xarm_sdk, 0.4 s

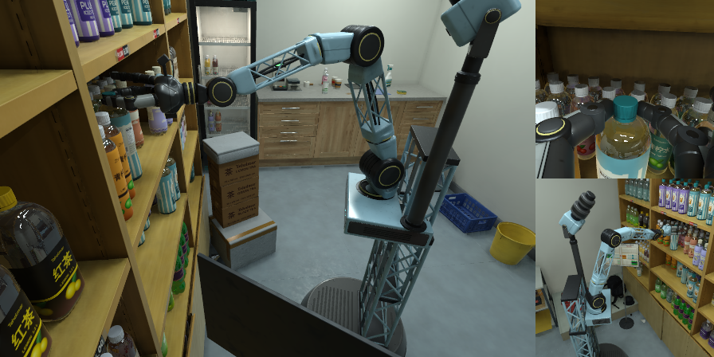R 837 499 1598, 85 52 0, 52 -85 0, 23, tips 0 -24 175, 30 108 169, 0 22 178, -30 108 170. Base. Camera 274 1145 1832, 19 -83 -52, -97 -24 3
arm.set_servo_cartesian([837.1, 498.8, 1597.9, -170.7, -89.8, 21.9])
arm.set_gripper_position(129)
arm.move_thumb(0.0, -24.0, 175.3)
arm.move_index(30.3, 107.8, 169.2)
arm.move_middle(0.0, 22.4, 177.8)
arm.move_ring(-30.3, 108.3, 170.1)
base.move(0.0, 0.0, 0.0)

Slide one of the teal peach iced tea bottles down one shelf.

arm.set_servo_cartesian([836.7, 498.0, 1607.1, -146.1, -89.9, -2.7])
arm.set_gripper_position(45)
arm.move_thumb(0.0, 0.0, 164.9)
arm.move_index(30.3, 96.1, 175.3)
arm.move_middle(0.0, -15.8, 159.1)
arm.move_ring(-30.3, 102.4, 172.7)
